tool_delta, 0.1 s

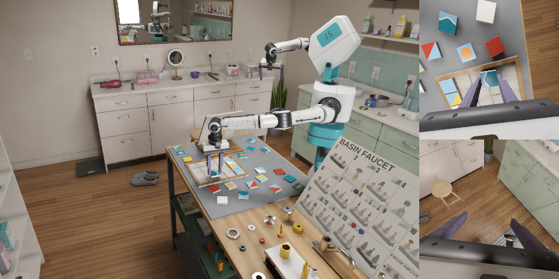R 435 513 1971, 19 87 46, 93 0 -38, 128. L 33 795 1224, 0 100 1, -96 1 -28, 46. Base. Camera 850, 0 45 89, 100 -1 0

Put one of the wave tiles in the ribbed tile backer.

R500500500500500500500 L505512509499501488490 B500500500
